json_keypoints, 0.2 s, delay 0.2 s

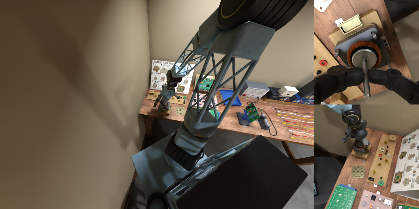R 466 -165 136, 12 12 -99, -33 94 7, 2, tips 0 -15 157, 30 98 175, 0 10 160, -30 94 176. Base. Camera 5 167 836, 53 -29 -80, -49 -87 0
{"arm": {"points": [451.5, -179.3, 254.1, 469.3, -175.6, 135.0, 462.0, -155.0, 136.6], "thumb": [0.0, -14.9, 157.1], "index": [30.3, 97.8, 175.5], "middle": [0.0, 10.3, 159.5], "ring": [-30.3, 94.0, 176.0]}, "base": [0.0, 0.0, 0.000]}

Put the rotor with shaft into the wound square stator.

{"arm": {"points": [451.4, -179.0, 244.9, 468.9, -174.6, 125.8, 462.3, -155.8, 127.2], "thumb": [0.0, -5.6, 151.9], "index": [30.3, 97.4, 175.7], "middle": [0.0, -5.7, 149.6], "ring": [-30.3, 94.1, 175.9]}, "base": [0.1, 0.0, 0.000]}
